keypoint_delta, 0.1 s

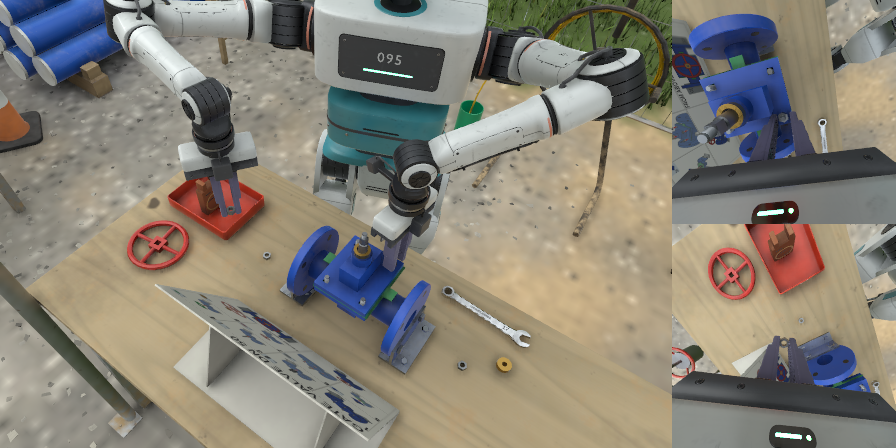R -193 745 639, 0 100 0, 95 0 32, 16. L 137 790 551, -1 100 0, 67 0 74, 23. Base. Camera 962, 2 78 63, 100 -3 0

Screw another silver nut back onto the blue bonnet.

R500500500515500505485500495 L498504500498500503505500497 B500500500
